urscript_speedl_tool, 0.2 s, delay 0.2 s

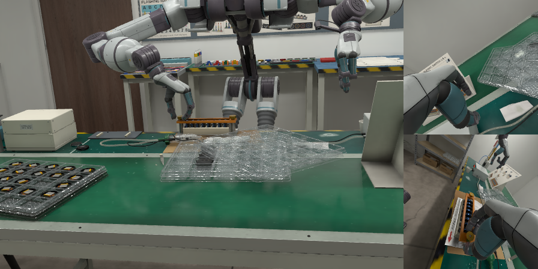R -106 357 1561, 0 100 -1, 90 0 -43, 31, tips 21 32 153, 34 83 154, 9 83 154. L 440 233 1311, 0 100 -1, 18 1 98, 30, tips 22 -23 153, 22 -93 155, 9 -54 92. Base. Camera 441, -2 27 96, 100 6 0

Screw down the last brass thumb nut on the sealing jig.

speedl(in_tool([-0.001, 0.001, 0.004, 0.00, -0.01, -1.84]), a=5) # right
rq_move(197) # right
set_thumb([-0.001, 0.025, -0.001]) # right
set_index([0.000, -0.010, 0.000]) # right
set_middle([0.000, -0.016, 0.000]) # right
speedl(in_tool([0.000, 0.000, 0.000, 0.00, 0.00, 0.00]), a=5) # left
rq_move(191) # left
set_thumb([0.000, 0.000, 0.000]) # left
set_index([0.000, 0.000, 0.000]) # left
set_middle([0.000, 0.000, 0.000]) # left
set_base([0.000, 0.000, 0.00])
